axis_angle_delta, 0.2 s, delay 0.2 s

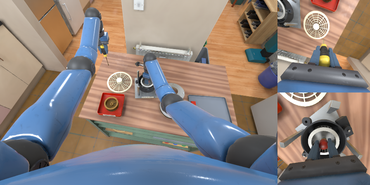R 628 -77 100, 0 0 -100, 92 -38 0, 29. L 738 214 290, 0 0 -100, 1 100 0, 27. Base. Head -1 61. Camera 96 -1 873, 49 -1 -87, -2 -100 0

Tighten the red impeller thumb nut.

right position: 0.0 0.0 0.1; rotation: 0.00 0.00 -1.00 39.6; gripper: 3.9
left position: 0.0 0.0 0.0; gripper: 0.0
base: 0.0 0.0 0.0
